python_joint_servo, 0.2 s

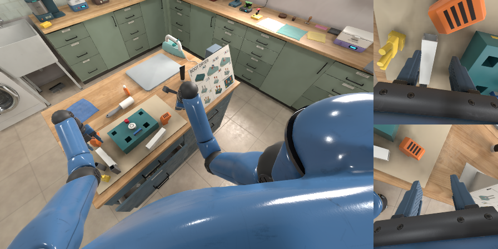R joints -5 16 115 0 -100 122, 589 -169 1106, 50 5 -87, 78 -46 42, 52. L joints 15 35 63 3 -109 -166, 582 334 976, -17 -10 -98, 47 -88 0, 51. Torso joints 798. Base. Camera 95 -24 1710, 49 -19 -85, -36 -93 0
right.servo_j([-0.088, 0.273, 2.000, 0.008, -1.752, 2.132])
right.gripper.move(0.052)
left.servo_j([0.254, 0.609, 1.107, 0.054, -1.906, -2.891])
left.gripper.move(0.051)
torso.move(0.798)
base.move(0.000, 0.000, 0.000)

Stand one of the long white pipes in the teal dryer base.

right.servo_j([-0.086, 0.272, 2.000, 0.009, -1.751, 2.131])
left.servo_j([0.280, 0.625, 1.023, 0.059, -1.888, -2.900])
